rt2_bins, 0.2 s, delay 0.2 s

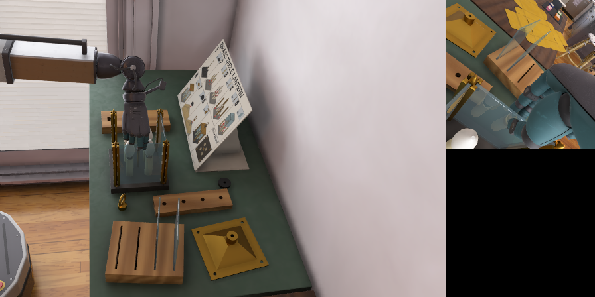R 697 -280 974, 1 4 -100, -15 -99 -4, 3, tips 15 37 122, 24 55 121, 7 55 122, -8 29 65, -17 31 57. Base. Camera 410 -1237 1906, 38 64 -67, 91 -39 15

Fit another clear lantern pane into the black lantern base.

0 126 123 147 128 128 142 207 128 123 128 128 134 129 128 134 128 128 128 132 128 128 130 128 128 128
